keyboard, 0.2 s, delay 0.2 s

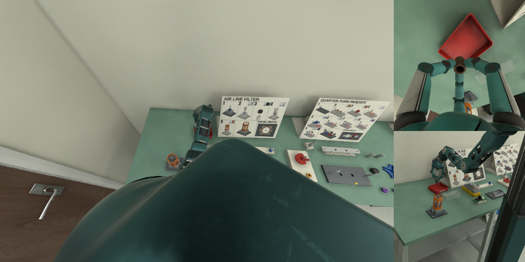R 24 763 483, 0 100 0, 31 0 -95, 20, tips 0 -17 152, 17 10 152, -16 9 152. Base. Camera 1718, 0 87 50, 100 0 0

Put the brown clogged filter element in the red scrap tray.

> f1 x15
